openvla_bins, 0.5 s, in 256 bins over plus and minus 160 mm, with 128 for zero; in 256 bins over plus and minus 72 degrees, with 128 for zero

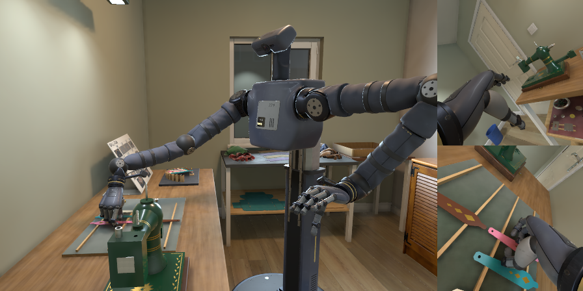R -374 293 1034, 1 99 17, 5 17 -98, 18, tips 17 24 106, 17 69 108, 6 43 74, -10 40 66, -22 39 60. L 225 195 724, -59 75 -28, 58 64 49, 96, tips 15 12 123, 21 -106 124, 4 -106 125, -13 -107 122, -28 -104 102. Base. Camera 459, -1 -99 -16

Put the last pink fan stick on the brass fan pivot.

128 128 128 128 128 128 25 128 131 128 128 121 128 128 128 128 128 128 128 128 128 128 128 128 128 128 128 128 255 128 128 128 128 128 128 128 128 128 128 128 128 128 128 128 128 128 128
